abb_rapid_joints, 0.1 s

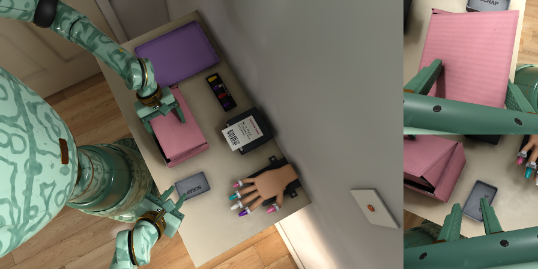R joints 18 50 -63 116 33 -47 32, 355 -147 142, 46 43 -77, 73 -68 6, 30. L joints 20 29 -53 99 64 -69 -11, 367 64 112, 16 -48 -86, -97 -24 -4, 90. Torso joints 493. Base. Camera 430 -154 897, 4 21 -98, 98 -22 0
T_ROB_R: MoveAbsJ [17.8,50.5,-62.5,115.5,33.0,-47.2,32.3], vmax, fine, tool0;
T_ROB_R: g_MoveTo 30.3;
T_ROB_L: MoveAbsJ [20.5,29.4,-53.3,98.9,64.0,-69.2,-11.2], vmax, fine, tool0;
T_ROB_L: g_MoveTo 90.4;
Set_torso [492.7];
Set_base [0.0,0.0,0.0];

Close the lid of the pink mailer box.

T_ROB_R: MoveAbsJ [31.2,52.3,-71.0,112.7,54.7,-50.6,17.4], vmax, fine, tool0;
T_ROB_L: MoveAbsJ [20.9,28.6,-53.7,96.6,66.4,-69.6,-11.7], vmax, fine, tool0;
T_ROB_L: g_MoveTo 88.7;
Set_base [0.0,0.2,0.0];
